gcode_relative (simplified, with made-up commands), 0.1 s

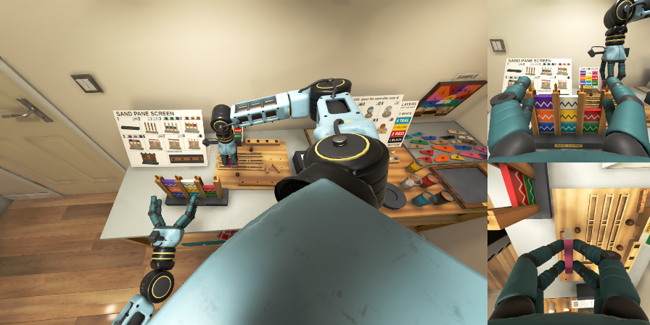R 408 -321 197, -5 -5 -100, 66 -76 0, 6, tips 18 -11 131, 19 11 131, -19 12 130, -19 -11 130. L 398 -54 249, 65 -75 9, -75 -66 0, 110, tips 19 63 131, 19 -63 131, -19 -63 131, -19 63 131. Base. Head -49 55. Camera 100 -55 761, 38 -43 -82, -75 -66 0

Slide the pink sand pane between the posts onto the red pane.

T1 G91 G1 X1.1 Y19.0 Z17.4 A0.0 B0.0 C0.0 S0.0
T2 G91 G1 X0.1 Y0.3 Z0.0 A0.0 B0.0 C0.0 S109.6
